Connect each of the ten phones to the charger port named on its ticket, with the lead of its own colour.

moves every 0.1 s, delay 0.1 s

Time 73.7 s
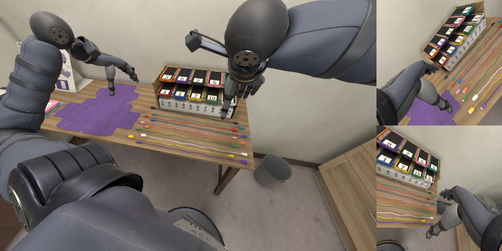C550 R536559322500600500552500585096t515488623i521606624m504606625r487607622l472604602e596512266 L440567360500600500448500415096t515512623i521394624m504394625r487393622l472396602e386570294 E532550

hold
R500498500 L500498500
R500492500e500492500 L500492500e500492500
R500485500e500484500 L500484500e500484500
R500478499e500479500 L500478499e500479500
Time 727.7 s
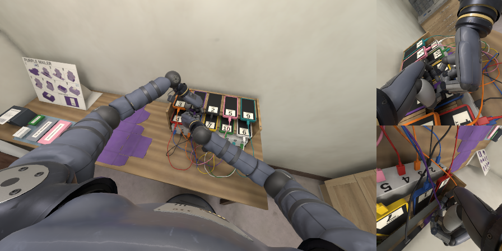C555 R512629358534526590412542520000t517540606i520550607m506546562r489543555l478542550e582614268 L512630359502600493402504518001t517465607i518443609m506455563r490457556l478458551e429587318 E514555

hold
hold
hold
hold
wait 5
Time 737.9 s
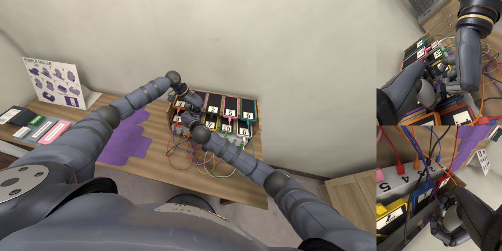C555 R511629358534526590412542521000t517540606i520550607m506545562r490543556l478542551e581613269 L512630359502600493402504518001t516465607i519443609m506455563r490457556l478458551e430587318 E514555

R501500502 L501499502
R501500503
R501500504t502510494i502490494 L500500503
R502501506t503513493i503489493
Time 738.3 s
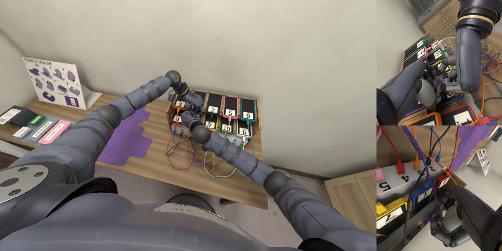C555 R511628359534526590412542521000t517540606i520550607m506545562r490543556l478542551e581613269 L513630360502600493402504518001t517465607i519443609m506455563r490457556l478458551e430587319 E514555

R503501507t503515491i503487491 L500500503
Rt503516490i503485490
Rt504518488i504484488
Rt504520487i504482487
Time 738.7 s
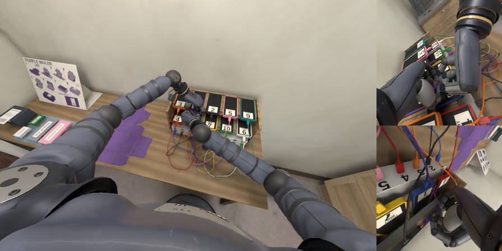C555 R512628360533526590412542520000t517540605i520549606m506545562r490543556l478542551e581613270 L513630361502600493402504518001t517465607i519443609m506455563r490457556l478458551e431587319 E514555

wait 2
R503501507 L501501503
R503501508
R504501509 L500501503
R504501510 L500501503
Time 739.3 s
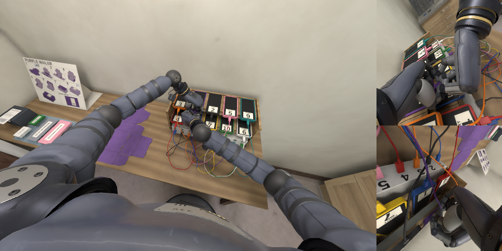C555 R512628360533526590412542520000t517540605i520549606m506545562r490543556l478542551e581613270 L513630361502600493402504518001t516465607i519443609m506455563r490457556l478458551e431587319 E514555

R505501512
R506501512 Lt504479486i505520484
R506501512 L501501503
R506502511
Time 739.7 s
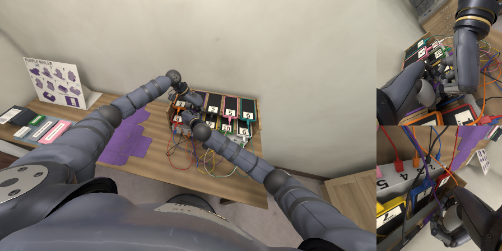C555 R512628361533527591411542520000t517540604i520549605m506545562r490543556l478542551e581612271 L513630361503600493402504518001t516465607i518443609m506455563r490457556l478458551e431587320 E514555

Rt504519489
Ri504483488
hold
R506501510
R506501511
R507501512
R507501513
hold
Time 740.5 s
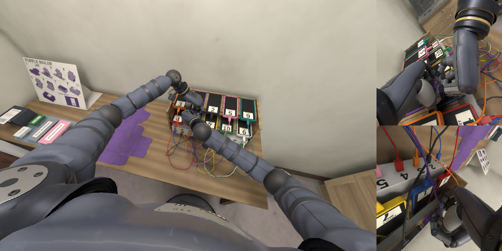C555 R512628362533527591411542520000t517540604i520549605m506545562r490543556l478542551e581612271 L513630362502600493402504518001t516465607i518443609m506455563r490457556l478458551e432587320 E514555

hold
R506501508t503516492i503486491m500500501r500500501
R505500504t501502500i500502499m500500504r500500503l500500502
R503500500t500483503i497521502m500499509r501496506l501497505 L500500500
R501499496t499477503i496527502m500499506r501496506l501497507
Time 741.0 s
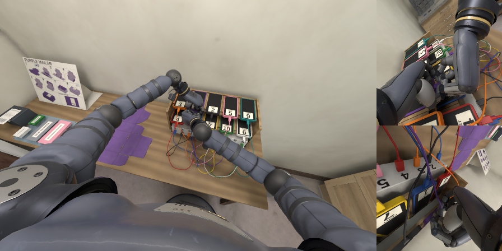C555 R512628361533527590412542520000t516541604i520552605m506544565r490543558l478542552e582612270 L513630361502600493402504518001t516465607i518443609m506455563r490457556l478458551e431587319 E514555

R499499495t499475503i496526502r500499506
R499499496t499483500i498512500m500500504l500500504 L500499500
Rt501495500i500502500r500500502l500500502
Rt500501499r500500501
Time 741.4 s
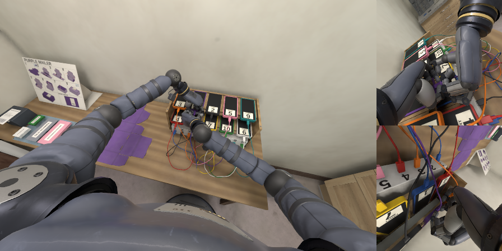C555 R512628359534526590412542520032t516514607i516579607m506543572r490540565l479539559e582613269 L513630361502600493402504518001t517465607i518443608m506455563r490457556l478458551e431586319 E514555

Rt500502499r500500501
R500500499
hold
Lt503483490i504516490
Lt501494497i501506497
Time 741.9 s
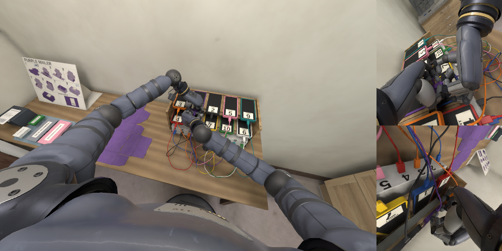C555 R512628359534526590412542520029t516516607i516578607m506544574r490540566l479539560e582613269 L513630361502600493402504518001t517465607i518443608m506455563r490457556l478458551e431586319 E514555

Lt500501500i500499500
Lt500502500i500498500
Lt500504500i500496500
Lt500505500i499496500
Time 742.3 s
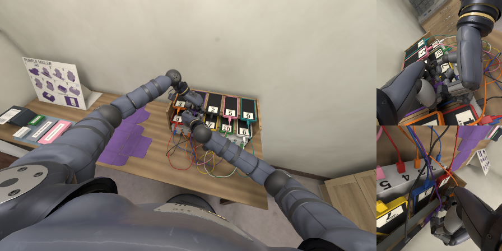C555 R512628359534526590412542520029t516516607i516578607m506544574r490540566l479539560e582613269 L513630361502600493402504518003t517467607i518442609m506455563r490457556l478458551e431586319 E514555

Lt500506500i499492499m500501505r500501502l500501504
Lt500503500m500502507r500502506l500501503
Lm500501507r500502506l501502505
Li500499500m500500506r500500502l500500503
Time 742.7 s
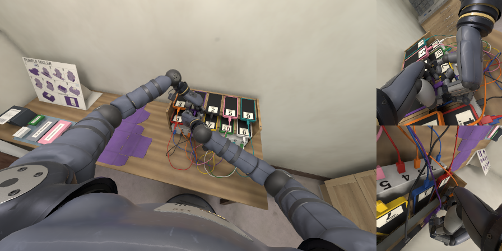C555 R512628359534526590412542520029t516516607i516578607m506544574r490540566l479539560e582613269 L513630361502600493402504518012t517473607i517435608m506456566r490458558l478459553e431586319 E514555

Lr500500502l500499503
R499499497 Lm500499503r500500502l500500502
R498498493
R498498488 Lm500500501r500500502
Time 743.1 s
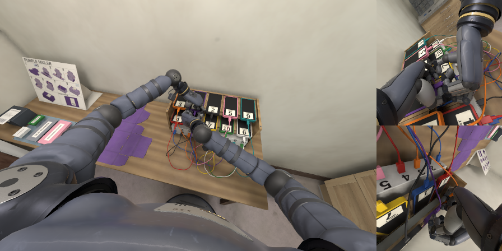C555 R512628358534526590412542520029t516516607i516578607m506544574r490540566l479539560e582613269 L513630361502600493402504518013t517473607i517433608m506457573r490459563l478459557e431586319 E514555

R498497486 Lr500500502l501500501
R499496486 L500497499
R499497488 L500493499
R499498493 L499491499l500501501
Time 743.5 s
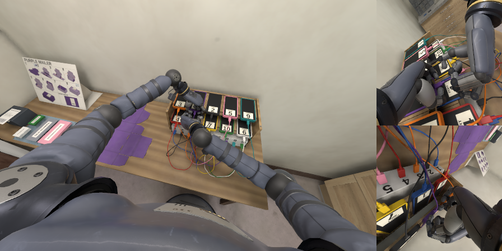C555 R511627353534526590412542520029t516516607i516578607m506544574r490540566l479539560e582614267 L513629361502600493402504518013t517473607i517433608m506457574r490459565l479460559e431586319 E514555

L498489499
L493485499
L489480499
R500500500 L488482499
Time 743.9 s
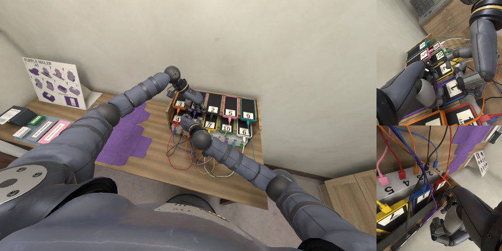C555 R511626351534526590412542520029t516516607i516578607m506544574r490540566l479539560e582615266 L512624360502600493402504518013t517473607i517433608m506457574r490459566l478461559e429585319 E514555

L490486499
L494493500
L499497500
hold
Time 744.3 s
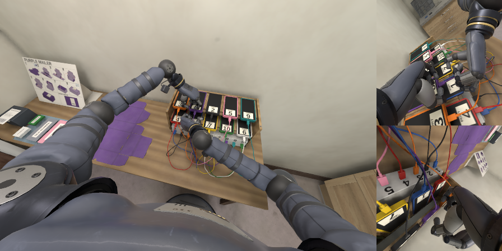C555 R511626351534526590412542520029t516516607i516578607m506544574r490540566l479539560e583615266 L507619360502600493402504518013t517473607i517433608m506457574r490459566l478461559e426583319 E514555

hold
R503496492t499496504i499504505 L494494499t500504500i500496500
R507491483t500492511i499511516 L487488498t498512502i498488501
R513486475499501501500t501489515i499509515 L479481496t497517509i497481513
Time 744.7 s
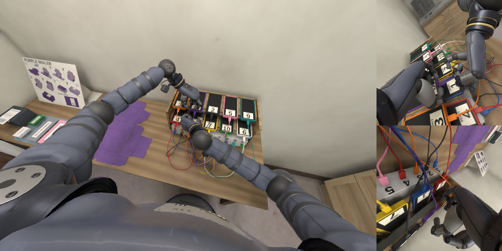C555 R511626351534526590412542520030t516516607i516578608m506544574r490540566l479539560e583615265 L507618360502600493402504518013t517473607i517433608m506457574r490459566l478461559e425582319 E514555

R519482470497502502500t500492511i500505508 L473479493500499500500t498517515i498483516
R527479469493503503500i500501502 L466482487500497500500t500511513
R534476471490505505500 L463488479500495500500
R539476473487507507500 L461494473501493500500e452493472
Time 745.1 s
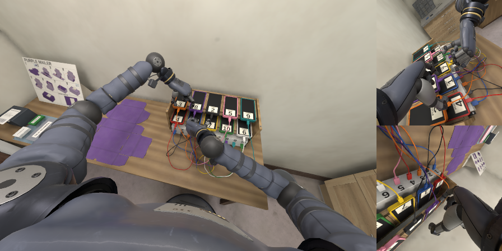C555 R518620340534530589411541520047t516504622i515589624m506544574r490540566l479539560e591615260 L498611358503600493402504517043t515492620i514411623m506457574r490459566l478461559e415579315 E514555

R542479474486507507500e529487493 L461498471502492499500t500501500e450490467
R545484476485507508500 L461499470501492499500t500501500
R548489478484507509500 L462500470501492499500
R549492479484507509500 L463500469501491500500
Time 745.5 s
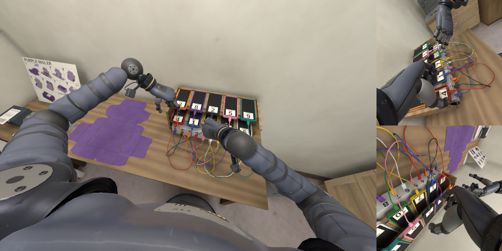C555 R537611327537552577409535521047t515504623i515590624m506544574r490540566l479539560e604610256 L479608345504600496400505505047t515495623i515411624m506457574r490459566l478461559e394576301 E514555

R549493480484507509500 L463500470501492500500
R549494480484506509500 L465499472501493500500
R549495480484505509500 L470499476501493500500
R549495480483505509500e530474468 L478500482501495500500
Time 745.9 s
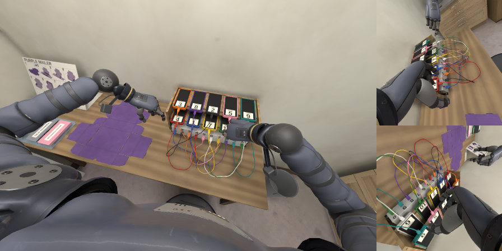C555 R558609318535573559406528521047t515504623i515590624m506544574r490540566l479539560e619602246 L464608332505600499400505493047t515496624i515411624m506457574r490459566l478461559e378563283 E514555

R549495481483505509500e526474468 L485500488500497500500
R548495481483505509500 L492501495
R547495481484504509500 L497500499500499500500
R544495482484503508500
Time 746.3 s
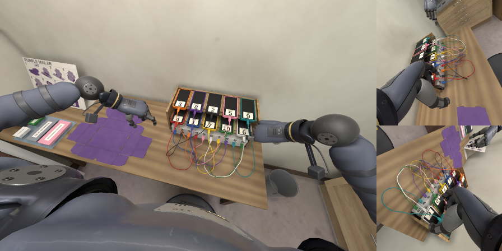C555 R578607309528589537405521522047t515504623i515590624m506544574r490540566l479539560e631590232 L457608327505600500401505488047t515496624i515411624m506457574r490459566l478461559e372551274 E514555

R540495483486503507500
R531496486489502506500
R520498491492501504500
R510499496496501502500
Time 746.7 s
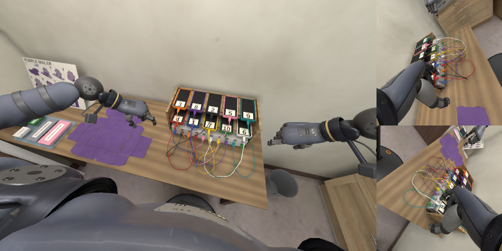C555 R593606302520596519404515523047t515504623i515590624m506544574r490540566l479539560e637579222 L457608327505600501401505488047t515496624i515411624m506457574r490459566l478461559e372550273 E514555

hold
hold
hold
L500500500
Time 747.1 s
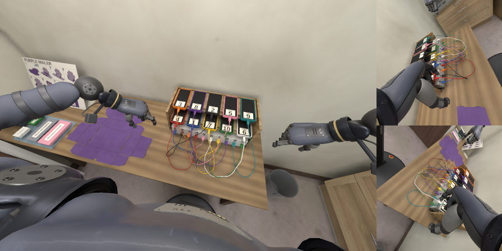C555 R597605300517597514404514523047t515504623i515590624m506544574r490540566l479539560e638578221 L457608327505600501401505488047t515496624i515411624m506457574r490459566l478461559e373551273 E514555

hold
hold
hold
hold
